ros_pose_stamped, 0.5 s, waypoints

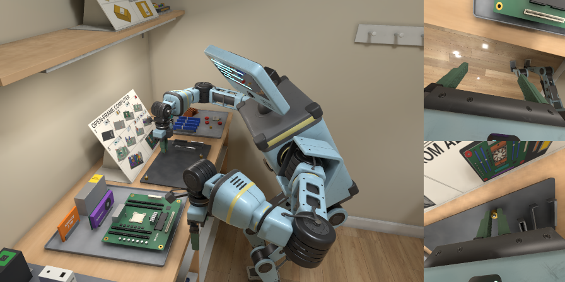R 550 -247 34, 0 -1 -100, -47 -88 0, 13. L 430 363 106, -1 0 -100, -34 -94 0, 110. Base. Camera 492 1002 786, -12 -86 -50, -99 13 2
right_pose: {position: {x: 0.5499, y: -0.2473, z: 0.0342}, orientation: {x: 0.970, y: -0.243, z: 0.002, w: 0.002}}
right_gripper: {position: 0.0134}
left_pose: {position: {x: 0.4304, y: 0.3627, z: 0.1060}, orientation: {x: 0.985, y: -0.171, z: -0.004, w: 0.001}}
left_gripper: {position: 0.1100}
base: {forward: 0.0000, left: 0.0000, turn_left: 0.000}

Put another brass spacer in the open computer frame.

right_pose: {position: {x: 0.5500, y: -0.2476, z: 0.0272}, orientation: {x: 0.970, y: -0.243, z: 0.000, w: -0.001}}
right_gripper: {position: 0.0244}
left_pose: {position: {x: 0.4306, y: 0.3628, z: 0.1058}, orientation: {x: 0.985, y: -0.171, z: -0.004, w: 0.001}}
base: {forward: 0.0002, left: 0.0004, turn_left: -0.001}
